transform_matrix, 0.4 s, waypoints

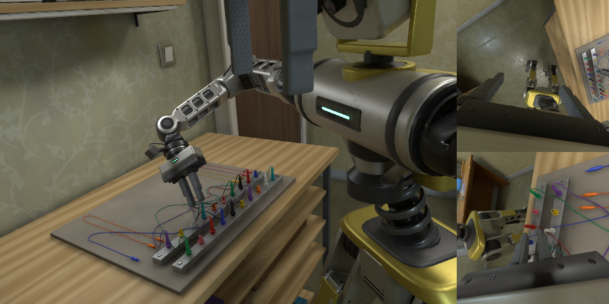R 301 -308 904, -12 71 -69, 78 -37 -51, 17. L 295 173 1268, 0 0 -100, 0 -100 0, 110. Base. Camera 411 460 1312, -24 -90 -36, -95 29 -10
right matrix: 0.620 0.775 -0.120 0.301 0.597 -0.367 0.714 -0.308 0.509 -0.515 -0.690 0.904; gripper: 0.017
left matrix: 1.000 0.002 0.001 0.295 0.002 -1.000 -0.001 0.173 0.001 0.001 -1.000 1.268; gripper: 0.110
base: 0.000 0.000 0.000

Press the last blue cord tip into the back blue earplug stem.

right matrix: 0.959 0.120 -0.256 0.374 0.263 -0.709 0.655 -0.293 -0.103 -0.695 -0.711 0.909
left matrix: 1.000 0.003 0.000 0.295 0.003 -1.000 -0.002 0.173 0.000 0.002 -1.000 1.268
